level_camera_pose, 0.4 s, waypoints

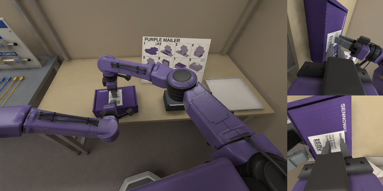R -168 556 453, -3 100 0, -14 -1 99, 32. L -156 530 360, -13 47 87, -7 -88 46, 13. Base. Head -16 52. Camera 644, 0 79 62, 100 0 0
R458639363497600500486499599032 L461632340487547587493412546013 B500500500 E500500

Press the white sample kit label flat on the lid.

R459636353497600500486500599032 L461632340487547587493412547013 E501500
